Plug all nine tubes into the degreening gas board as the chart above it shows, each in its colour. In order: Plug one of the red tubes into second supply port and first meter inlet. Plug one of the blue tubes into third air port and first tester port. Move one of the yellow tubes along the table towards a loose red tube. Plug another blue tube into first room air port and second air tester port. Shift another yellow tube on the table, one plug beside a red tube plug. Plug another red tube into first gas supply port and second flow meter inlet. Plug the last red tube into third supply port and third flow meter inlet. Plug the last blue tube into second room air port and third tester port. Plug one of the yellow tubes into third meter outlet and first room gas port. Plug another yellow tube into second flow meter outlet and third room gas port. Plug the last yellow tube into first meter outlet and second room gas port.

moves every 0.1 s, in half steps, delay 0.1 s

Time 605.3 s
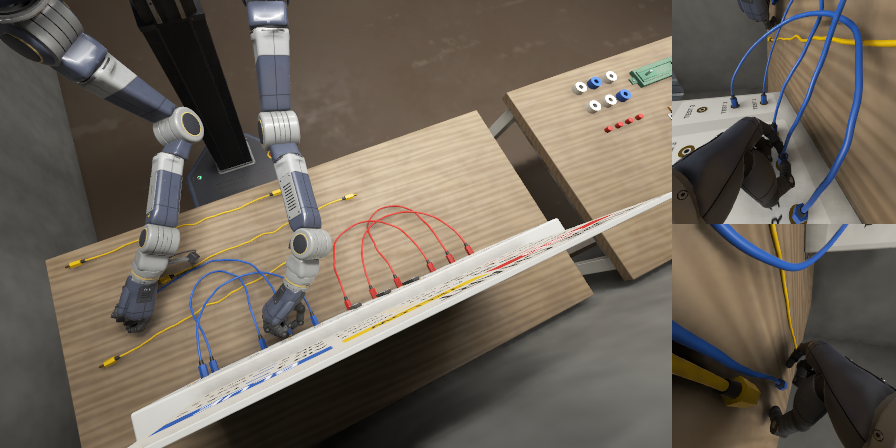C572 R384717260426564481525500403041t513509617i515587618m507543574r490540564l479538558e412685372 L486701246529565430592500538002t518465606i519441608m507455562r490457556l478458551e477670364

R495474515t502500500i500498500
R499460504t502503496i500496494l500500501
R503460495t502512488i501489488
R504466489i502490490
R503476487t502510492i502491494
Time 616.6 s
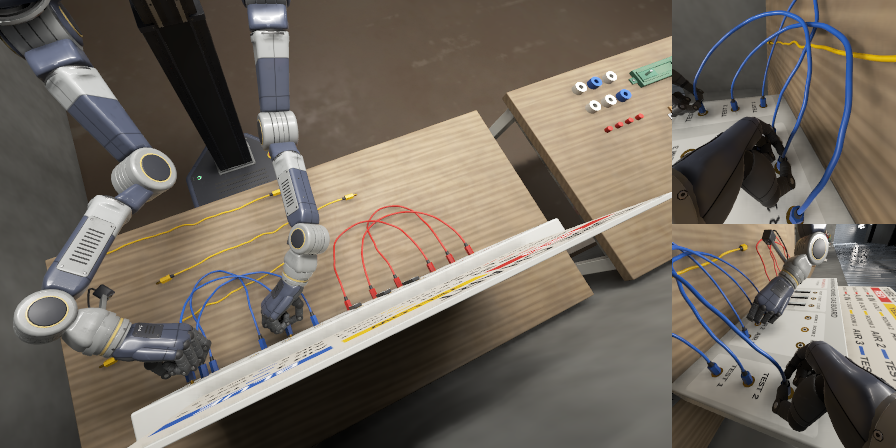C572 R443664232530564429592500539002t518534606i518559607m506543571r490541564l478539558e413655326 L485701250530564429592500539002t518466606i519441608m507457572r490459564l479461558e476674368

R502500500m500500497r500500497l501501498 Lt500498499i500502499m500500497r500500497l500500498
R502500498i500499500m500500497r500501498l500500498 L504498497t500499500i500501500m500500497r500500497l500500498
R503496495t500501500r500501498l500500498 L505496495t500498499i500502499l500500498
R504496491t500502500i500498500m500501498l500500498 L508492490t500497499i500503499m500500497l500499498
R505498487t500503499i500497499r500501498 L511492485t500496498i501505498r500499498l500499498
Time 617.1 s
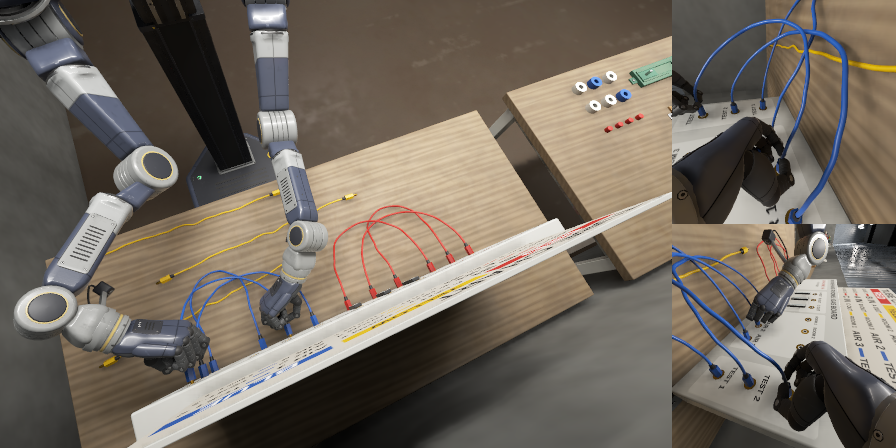C572 R443664233530564430592500539000t518537605i519556607m506543566r490541559l479540554e413655326 L484701250530564429592500538000t518463605i519444607m507457566r490459559l479460554e476674368

R505498485t500504499i501496499m500501498l500501499 L515494483t500495498m500499498
R508498478r500501498l500501499 L520492477i501506498
R510502471t500505498i501495498l500501499 L524492470t499494498i500506498m500499498r499499499l500499499
R511504467t499506498i500494498m500500499 L529492465m500499499
R510504469l500500499 L533490462
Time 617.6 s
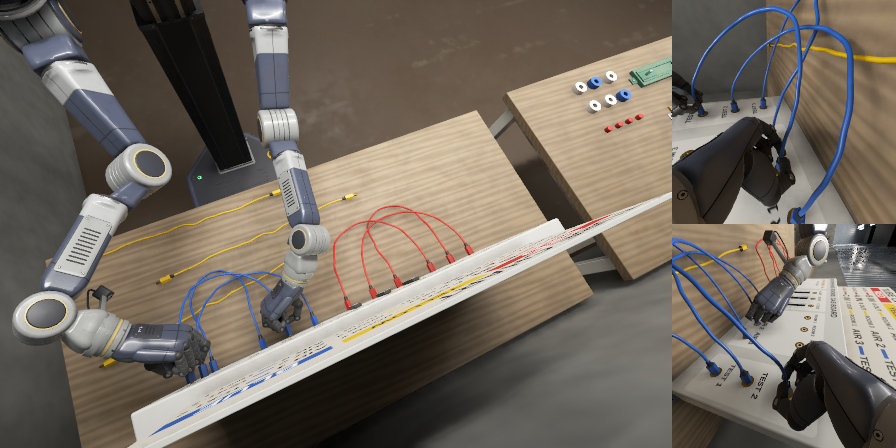C572 R444663230530564430592500540000t519537605i520556606m506545564r490542557l478542552e412652323 L485701249528565430593500537000t520462604i520444605m507456564r490458557l478459552e477671365

R510502469 L532488467r500499499
Rr499501499
hold
R508500470500504498500
hold
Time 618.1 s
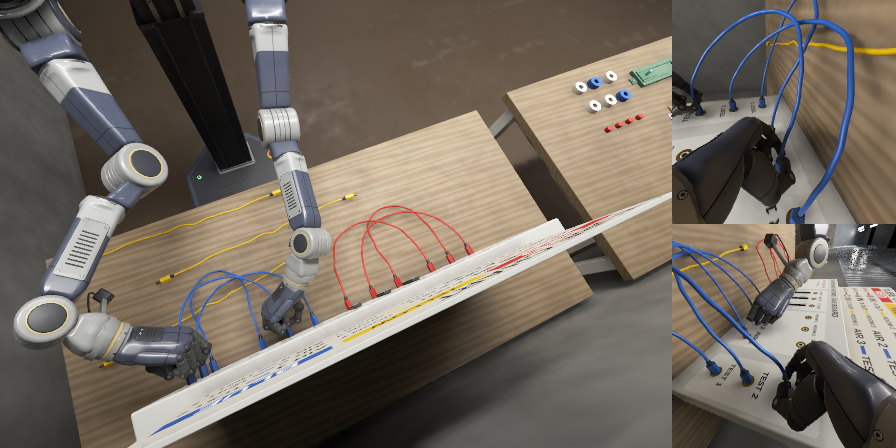C572 R444664230531565430591500540000t520537604i519556605m506545563r490543556l478542551e411651322 L485702247528565430593499536000t520462603i519444605m507455563r490457556l478458551e478669363

R507500476 L524488477
R502502491 L511496494
R498502502 L501500504t499496500i501505500
R499502504t499501500i500500501m500500503r500499502l501499502 L499502506t499501501i500501500m500501504r500501503l501501502
R497494513502504502500t499494503i499507502m500500507r500499505l501498505 L497492513500494500500t499507502i499493501m500502507r500501504l500501503
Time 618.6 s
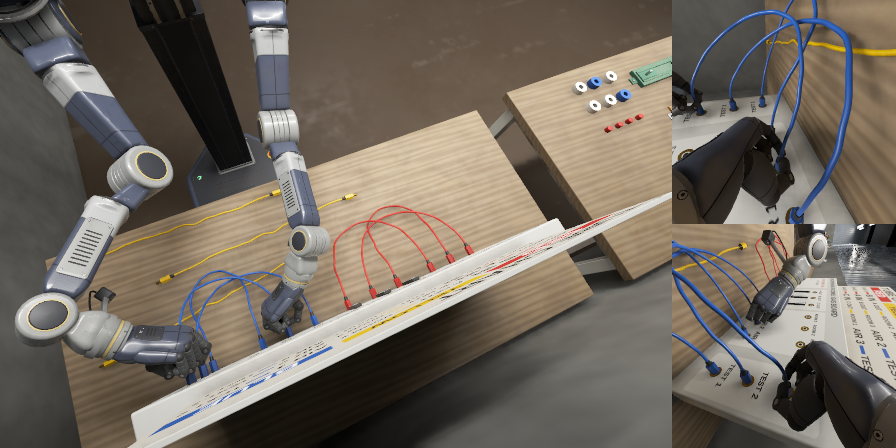C572 R444664230530564429592500539000t519537604i519556606m506545563r489543556l478542551e412654324 L485702248529564429592500538000t519461604i519444606m507455563r490457556l478458551e477672366

R488470531505510505500t499491503i499510502m500499509r501497509 L486468532500488500500t499511503i498490501m500501507r500502508l500501505
R477450546508516509500t499491502i499510501m500500505l500499504 L480450551500480500500t499510502i498490501m499500506r500501505l500501504e467536540
R465446546509522514500i499505500m500500502 L482448561500472500500t499505501i499495501m499500505
R460460533512528518500t499498499m500500503r500500502l500500502e516490507 L492460557500466500500r500500502l500500502
R460480515512530520500t500500499e510486498 L501478545500466500500t500500499m500500502r500500502
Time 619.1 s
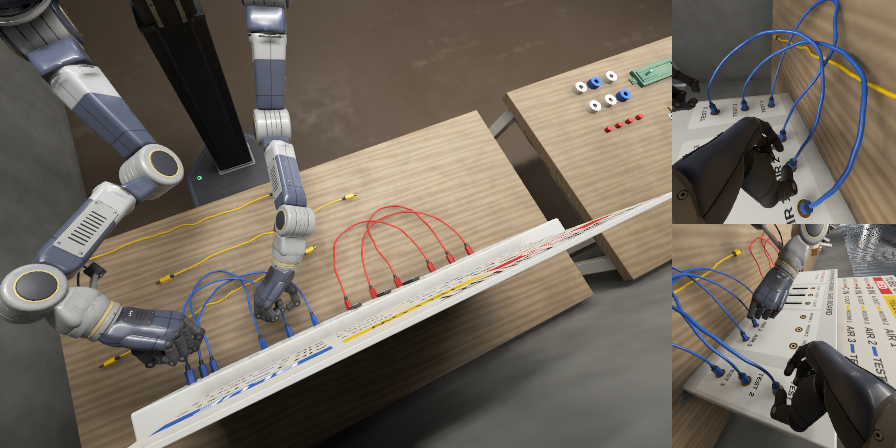C572 R439656238518569430596504528012t518528607i518566608m506544571r490540565l478539556e416655327 L482694257540564434586500552012t517472607i517434608m506456572r490459563l478460556e471680375

R461494500512528520500l500500502e501488494 L507492533500468500500r500500502l500500502
R461502492510528520500e496492493 L510500529500468500500r500500502
R460506492508528521500e497496495 L510500529500468500500
R458510497506530521500l501500501 L509498531500468500500l501501501
R458518497502530520500 L509498533500468500500
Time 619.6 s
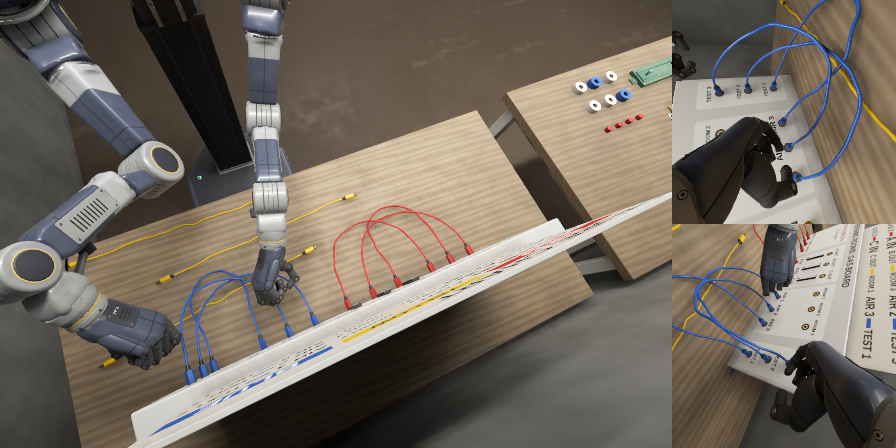C572 R426655239485577438598521502012t517528606i517566608m506544574r490540566l478539559e417653327 L485691268558564450566500575012t517472606i517433608m506457574r490459566l478460559e464685383

R460528494500530518500 L511498532500468500500
R458538493497532517500 L511502532502466500500
R456548493493532514500 L511502532500464500500
R456558493490530510500 L511500532500464500500
R456562493487530507500 L511500534500464500500
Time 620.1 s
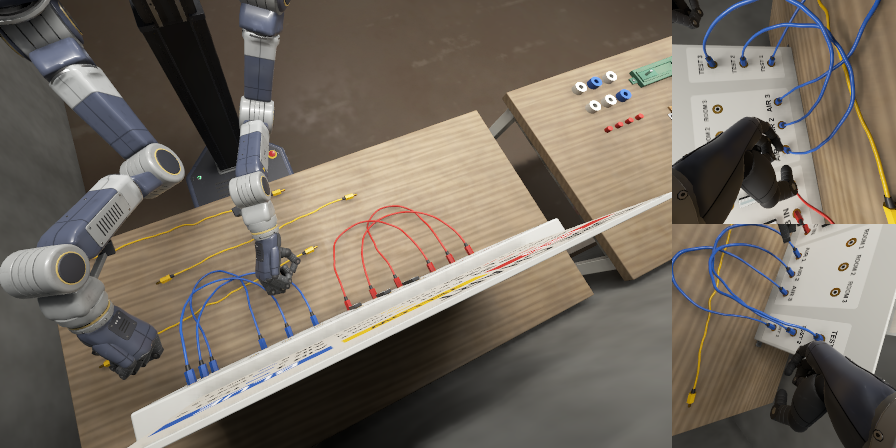C572 R413664237455572447589536473012t517528606i517566608m506544574r490540566l479539559e414660330 L488692277571564470539500592012t517472606i517433608m506457574r490459566l479461559e460687387

R454562493484528501500 L511500534500464500500
R454558495481526496500 L511502534500464500500
R454554495478526490500e482544541 L511502532500466500500
R456548495477524487500e484540538 L511504532500466500500
R454542495478522484500e479536535 L511504534500464500500
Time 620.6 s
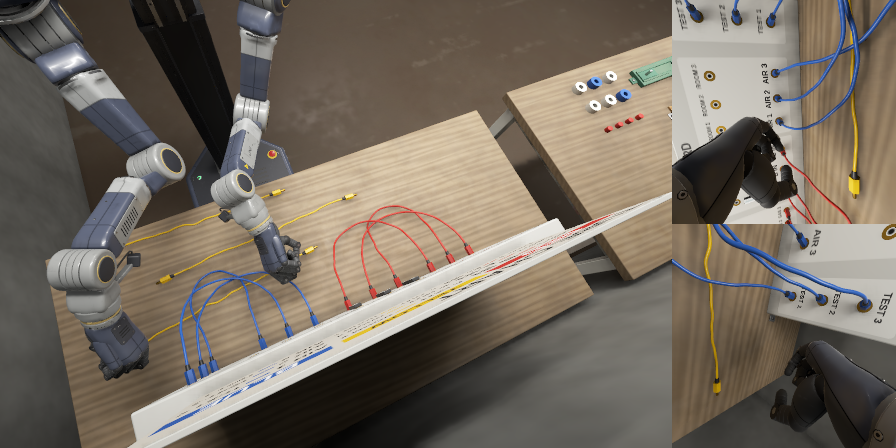C572 R400681234442564450578529445012t517528606i517566608m506544574r490540566l479539559e409673339 L492692287576565496506500600012t517472606i517433608m506457574r490459566l479461559e457686387

R454540493478522482500e478530529 L511506534502464500500
R454536493480522484500e481524525 L513506534502464498500
R456538493485522485500e485518517 L513510532500464498500
R458542493487524488500e490512512 L514518530500466500500
R464552493492524493500e498506509 L516536525500468502500
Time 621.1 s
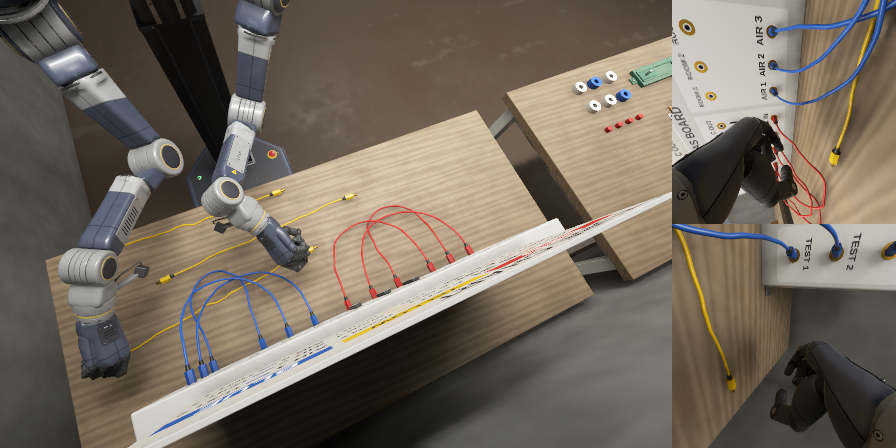C572 R387692232441564451567505426012t517528606i517566608m506544574r490540566l479539559e404681347 L495694297574564522471500596012t517472606i517433608m506457574r490459566l479461559e454684385

R474556495497522496500 L516546519500472500500
R483550497498518500500 L515546511500478500500
R492536500498512500500 L509536506500486500500
R498516500 L505518505500494500500
hold
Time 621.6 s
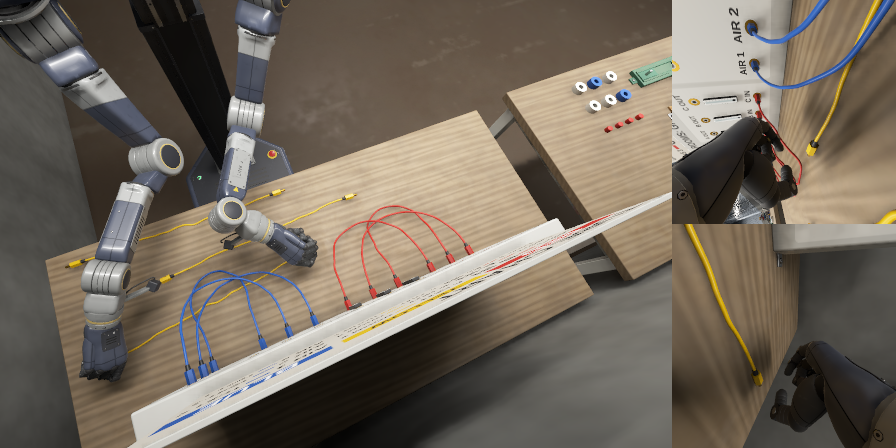C572 R380706231435565460552500414012t517528606i517566608m506544574r490540566l479539559e403682349 L499705302566564539450500586012t517472606i517433608m506457574r490459566l479461559e454683382

hold
hold
hold
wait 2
R499496504
hold
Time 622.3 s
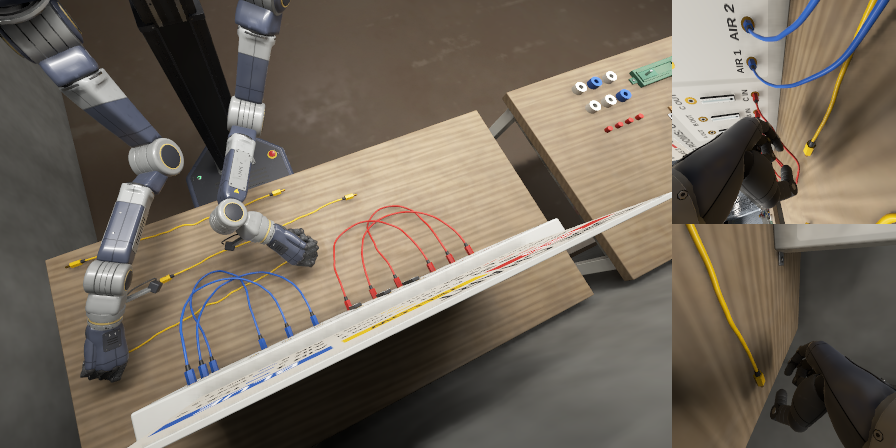C572 R380707231435565460552500414012t517528606i517566608m506544574r490540566l479539559e403682349 L499706302566564539449500586012t517472606i517433608m506457574r490459566l479461559e454683382

hold
hold
R498524500507504505500 L499526494505504503500
R496550499512508508500 L498554488511506506500
R496552499509506506500 L498554492509504506500
R498540500505504503500t500504500i500496500 L500540498t500496501i501505500
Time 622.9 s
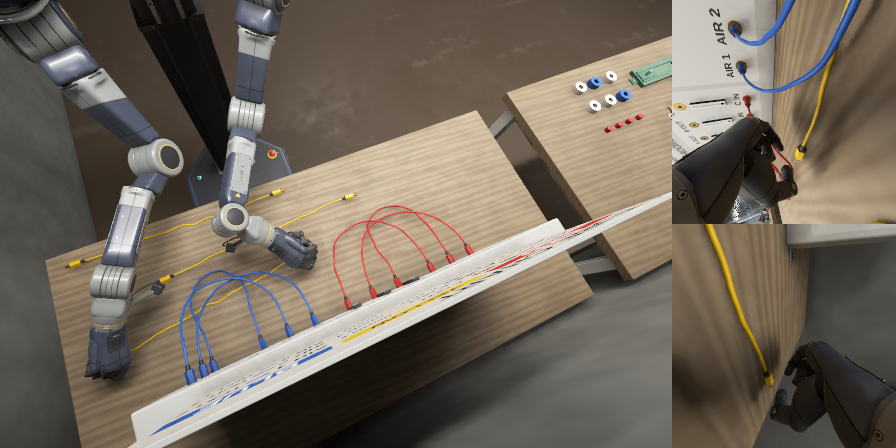C572 R379712231432564465549505413012t517528606i517566608m506544574r490540566l479539559e404681347 L498712300566564540451495587012t517472606i517433608m506457574r490459566l479461559e455682381

R501520504t500505500i501495500 L498522502500502502500
R501504504 L499508504t500496500i501506499
R499502504i501495500 L501504504i500506500
R498504502i500495500 Lt500498500i500505500
Rt500501500i500495500 L500504502t500499500i500505500
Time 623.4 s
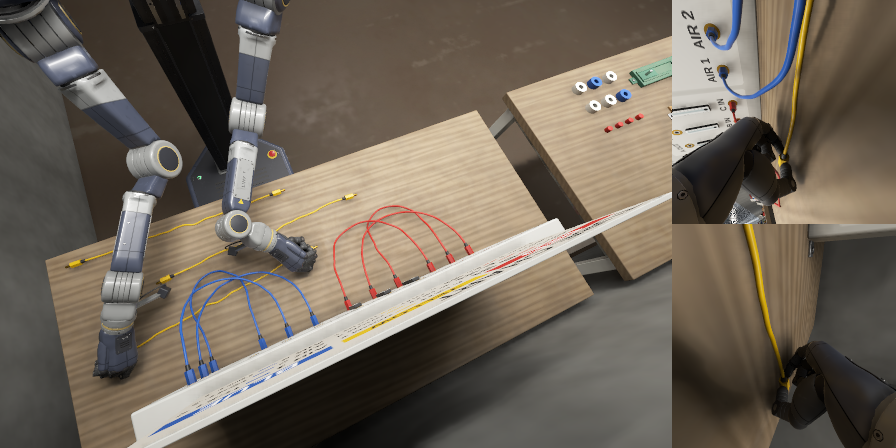C572 R379718231430564468547507412005t517532606i518562608m506544574r490540566l479539559e403681346 L498718300565564540453493588005t517468606i518439608m506457574r490459566l479461559e455682381

Rt500501499i500497499 Lt501495497i501506496m500500499r500500499l500500499
Rt501510495i502490494m500500498r500500498l500500498 Lt502487492i503513491m500500497r500500497l500500497
Rt502517490i503484489m500500497r500500497 Lt503481488i504518487l501500497
Rt503519489i504482488m500500497l501500497 Li504517489m500500497r500500497
Rt503521488i504480487m500500497r500500497 Lt502480489i503519489m500500497r500500497l501499498
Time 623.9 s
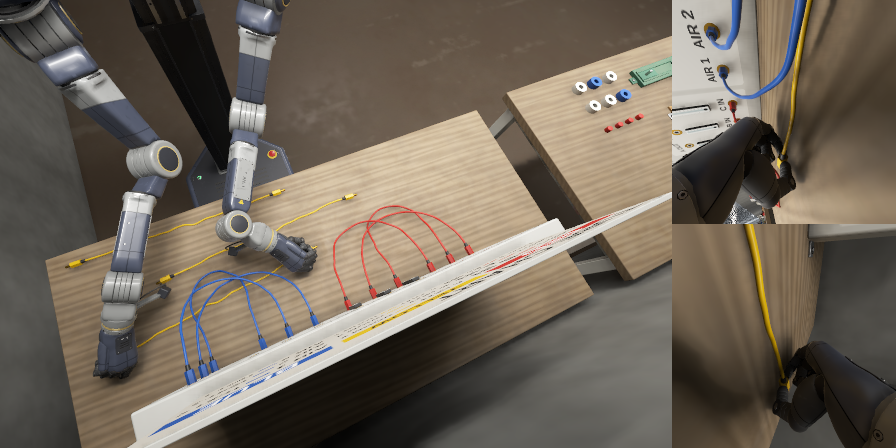C572 R379718230430564468547507412004t517533606i518560608m506544572r490540564l479540558e403681346 L498718300565564540452493588003t518467605i519441606m506457571r490459564l479461557e455682381

Rm500500497r500500497l501500498 Lm500500497l501499498
R496498511t503524484i505478485m500500497l500500498 L498496509500502500500t503476484i505522485m500500497r500500497l500500498e491502506
R490478529500496500500t503526482i505476483m500500497r500500497l500500498 L489480527500504500500t503474481i505524482m500500497r500500497l500500498
R484458550500492498500t503527481m500500497l500500498 L477460546498508500500t503473481i505525482m500500497l500500498
R475450575499488496500t502523484i505479485m500500497r500500497l500501498 L465450569496514501500t502476484i505522485m500500497r500499497l500499498
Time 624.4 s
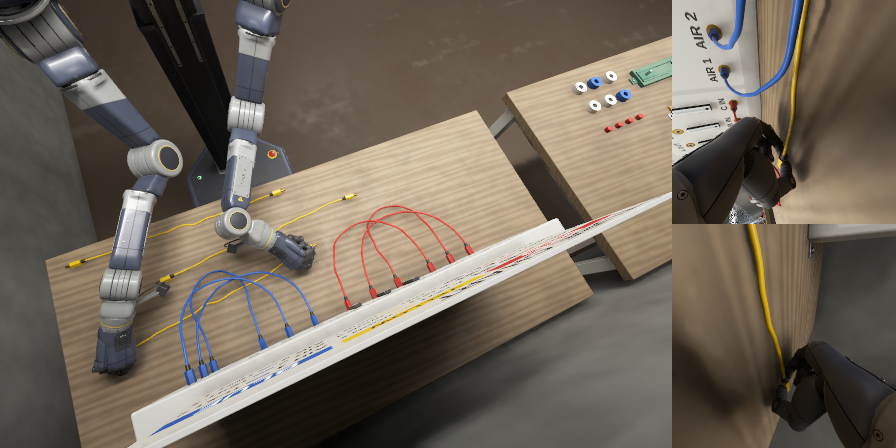C572 R378716233431564467548508413002t519534607i518558608m506544568r491540560l479540555e402683349 L497716302566565539454493588002t519466607i519442608m506457567r490460560l479460554e454684384

R468454593499486494500t501524484m500500497l500501498 L459454586496516501500t501481488i503518489m500500497l500499498
R466458599497484495500t501526481i505477482m500500497r499501498l500501498 L456460593496518501500t502479485i504520486r500499498
R471458596497480495500t502527479i506475481m500501498 L460460590494520501500t502476483i505522484m500499498r500499498l500499499
R488450590499476494500l500501499 L467452578493524504500t502474480i505524481l500499499
R513440579498474492500m500501499r500501499 L480442561493528504500t503472479i506525480r499499499
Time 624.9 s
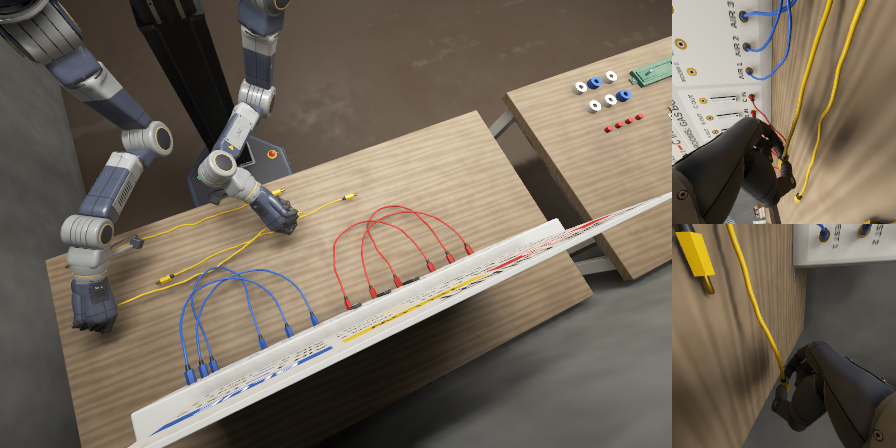C572 R370704256440566456561503421002t519534607i518558608m506544563r490541557l479541552e388693370 L486704323570567524470498595002t519466607i519442608m506456563r490459557l478459551e460693407

R543430556498472490500l500501499 L498432531493532504500m500499500r499499499
R565426535498472490500 L515426503493532504500
R577426516498474492500i506475480r500502499e537494470 L525428484492530502500t502475481i505524482
R583428505498474492500 L530430475492528502500t503473479i506525480r500499500
R583428505498474492500t501525481i506477482 L531428473493528504500
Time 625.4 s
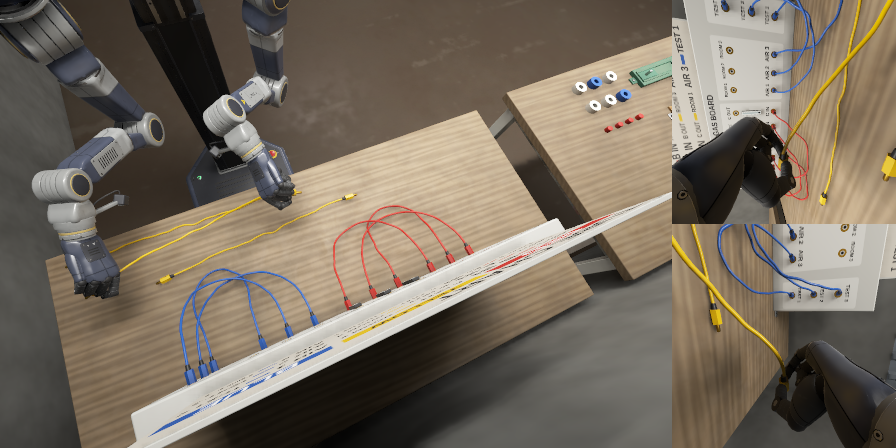C572 R384686269459569441580496440002t520535607i518558608m506545562r490542556l478542551e385694375 L487686329571570497499505600003t519466607i518442608m506455562r490457556l478458551e466695416

R581428505498476492500t500521485i505480486m500501499r499501499l500501499 L529428473493528504500
R581428505498476492500t499517489i504484490m500501498r499501498 L530428475492528502500
R583428505498474490500t498513491i503487492 L532430475492530502500
R585432505498474490500m500499500r500501500 L531434473492530502500e482478426
R587440504498474492500r500500501l500499501 L530440469490530502500e488472423
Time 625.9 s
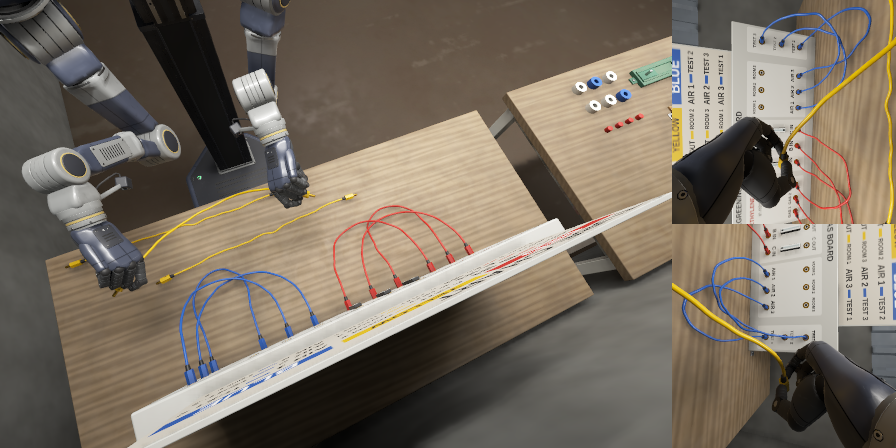C572 R408666270480570432591488461003t519534607i518558608m506546561r489544554l478543550e399689361 L495666320565571474526512596003t519466607i519442608m506455562r490457556l478458551e461692402

R593450505496472493500 L527450466490530502500
R599462506496472491500e537476484 L529462463492530502500
R604474507498474490500e532480495 L529474461492530502500
R606486506498474490500e525486501 L526486458490530502500
R606496506496474491500t501514492m500500501l501500500e519490504 L525496456491530504500
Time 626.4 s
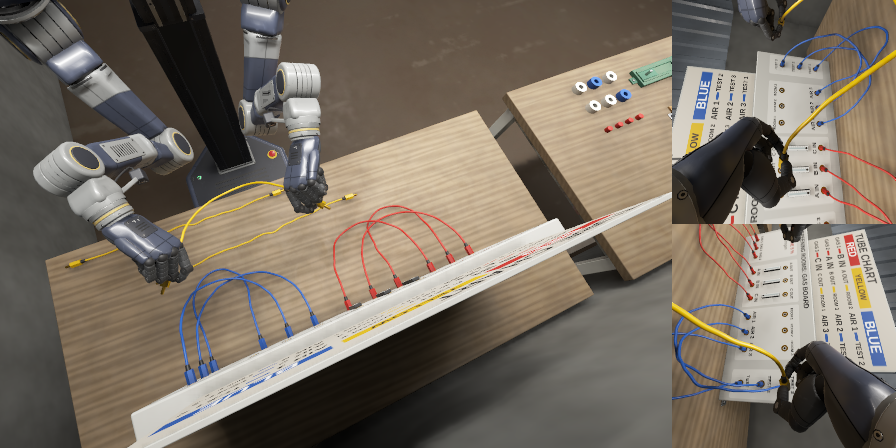C572 R435654270503569428597480485003t517534606i518558608m506545561r490544555l477542551e409681354 L503654308553569451551520583003t519466607i519442608m506455562r490457556l478458551e462685383

R606500508496474493500t501517490i503484490 L525502456493530504500t501475481i505524482
R606502506496474493500t502520488i504482488 L523502456492528502500t502473479i506525480
R606502506496474491500t503522485i505479485 L523502454490528502500
R606502506496474491500t504524483i505477483 L523502454491530504500t502475481i505524482
R604504500496474491500t504527480i506475480e527476490 L525504452493528504500t501477483i505522484
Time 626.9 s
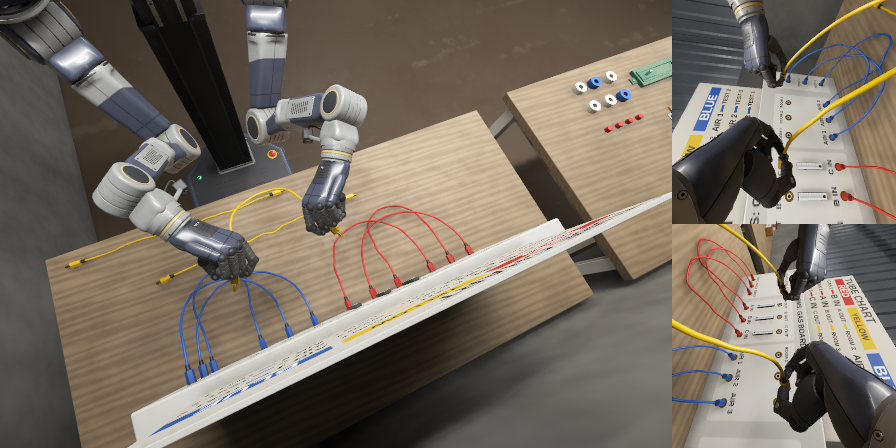C572 R466654271526566430596473510002t517534606i518558608m506545562r490544555l478542551e414678354 L509654294535566433572527564003t519466607i518442608m506455562r490457556l478458551e470679374

R601512487498476492500 L527510443492526502500t501480486i504519487m500500499r500500499
R592522472498478492500 L529520433492526502500t500482488i503517489
R574532454496482493500 L527532425492522502500t501480486i504519487e538460465
R554538444497486495500 L523536426494516501500t501478484i504521485m500500501
R532532450499490496500 L514530440496510501500t503475482i505523482
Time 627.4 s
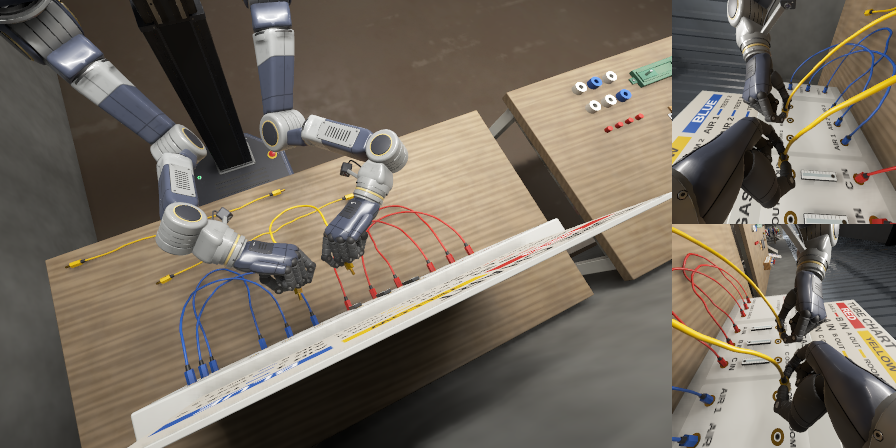C572 R494659266545562436589467531002t517535607i518559608m506545562r490544555l478542551e420670348 L517659276514561422585533542003t518466607i519442609m506455562r490457555l478458551e481670364

R515520464499494496500 L508520461498506500500t503473479i505525479
R503508483 L503510485i506526479
Rt503523484i505478484m500501499 Lt503475481i505524481
Rt503519487i504481487m500501498r500501498l500501499 L496498503t502479485i504521485m500500498r500499499l500499499
Rt502515491i503485491 Lt501483489i503517489m500499498
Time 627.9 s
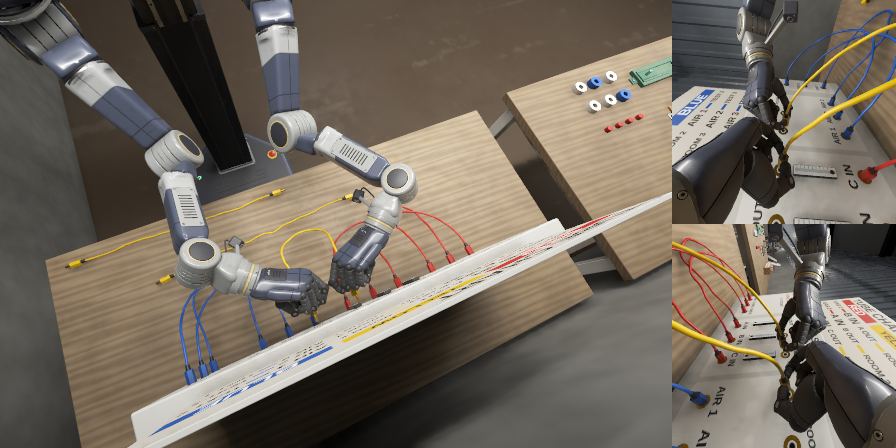C572 R500664257550561438587466536002t517535607i518559609m506545562r490544555l478542551e421665342 L519664267509560421586535536003t517466607i519442609m506455563r490457555l478458551e485665361

Rt502513492i503487492r500500499 Lt501487492i502514492
Rm500500501l501499501
Lm500501501r500500501l500501501
hold
Rr500500501
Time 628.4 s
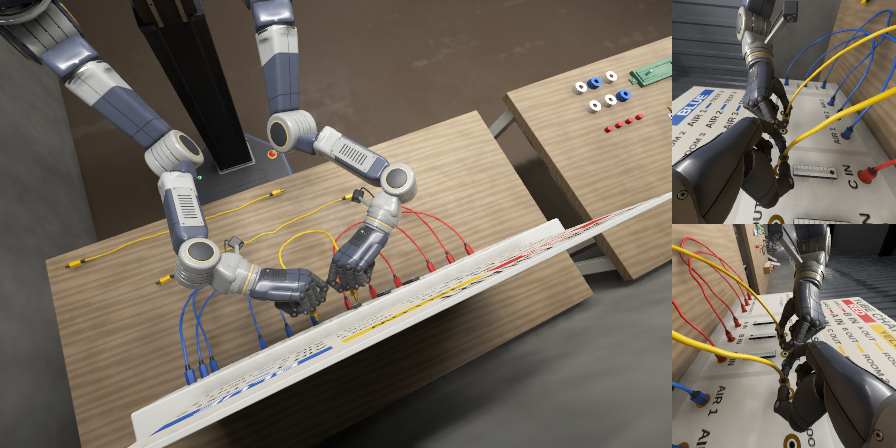C572 R499664257550561438587466536002t516535606i523558608m506546561r490544555l478542550e421665342 L519664266510560421586534537003t516466606i522442609m506454561r490456555l478457550e485665361

hold
L496500501
L496500499
Rt504513493i498487491m500499501 Lt504487493i499514491m500500501l501500500
Rt504516491i499484489 L496498501t505484491i500516489
